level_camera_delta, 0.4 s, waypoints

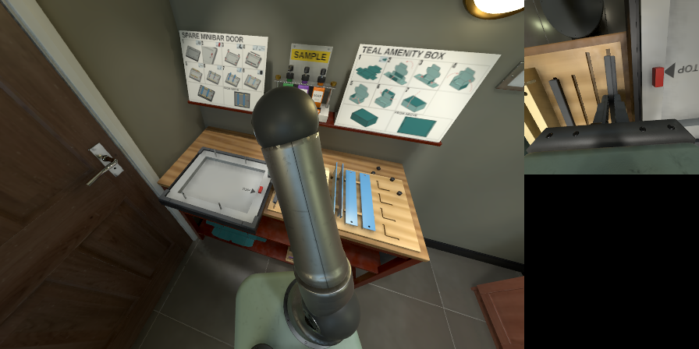R 83 638 476, 0 100 0, -94 0 35, 10. Base. Camera 698, 0 76 66, 100 0 0

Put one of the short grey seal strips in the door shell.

R433443494495484485490 B500500500
